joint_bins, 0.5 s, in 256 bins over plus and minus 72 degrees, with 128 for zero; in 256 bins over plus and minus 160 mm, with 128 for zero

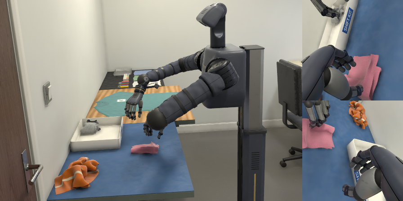R joints 47 72 -62 111 93 -45 -30, 468 -254 122, 3 7 -100, 53 85 7, 40, tips 15 19 124, 21 75 125, 4 75 125, -13 75 121, -28 77 109. L joints 62 14 -101 122 15 -87 64, 371 -61 77, 22 16 -96, -72 69 -5, 44, tips 15 -18 124, 21 -76 126, 4 -76 125, -12 -77 122, -28 -79 109. Torso joints 731. Base. Camera 372 1731 748, 0 -97 -26, -100 1 -6

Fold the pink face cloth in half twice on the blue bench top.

124 128 125 151 74 129 201 106 128 128 128 128 128 128 128 128 128 128 128 128 128 128 128 136 170 136 146 146 165 114 116 128 128 128 128 128 128 128 128 128 128 128 128 128 128 128 128 128 128 128
